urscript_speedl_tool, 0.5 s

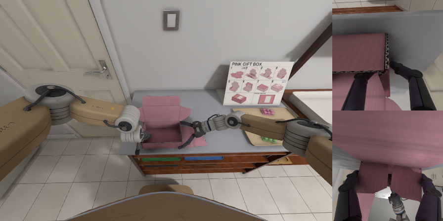R 72 577 321, -84 54 3, 2 9 -100, 126, tips 0 -72 146, 0 79 143. L -130 581 309, -1 90 44, -100 0 -3, 7, tips 0 11 145, 0 -13 146. Base. Head 0 49. Camera 605, 0 75 66, 100 0 0

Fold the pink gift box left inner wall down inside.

speedl(in_tool([0.000, 0.000, 0.000, 0.00, 0.00, 0.00]), a=5) # right
rq_move(0) # right
set_thumb([0.000, -0.011, -0.004]) # right
set_index([0.000, 0.024, -0.009]) # right
speedl(in_tool([0.000, 0.000, 0.000, 0.00, 0.00, 0.00]), a=5) # left
rq_move(255) # left
set_thumb([0.000, -0.017, -0.007]) # left
set_index([0.000, 0.022, -0.011]) # left
set_base([0.000, 0.000, 0.000])
set_head([0.00, 0.00])
